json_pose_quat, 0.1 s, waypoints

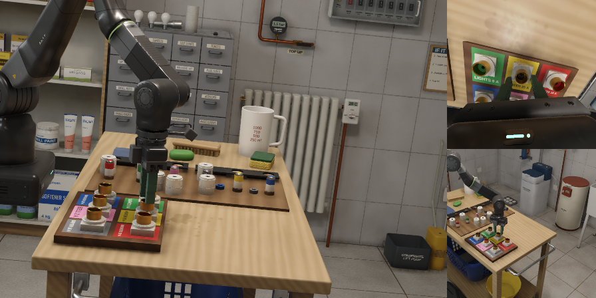R 454 -362 925, 0 0 -100, 30 -95 0, 41. Base. Camera 502 -1957 1447, 7 97 -24, 99 -4 10
{"arm": {"position": [0.454, -0.362, 0.925], "rotation": [0.001, 0.988, 0.152, 0.000], "gripper": 0.041}, "base": [0.000, 0.000, 0.000]}

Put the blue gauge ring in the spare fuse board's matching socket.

{"arm": {"position": [0.459, -0.353, 0.935], "rotation": [0.003, 0.989, 0.150, -0.001]}}
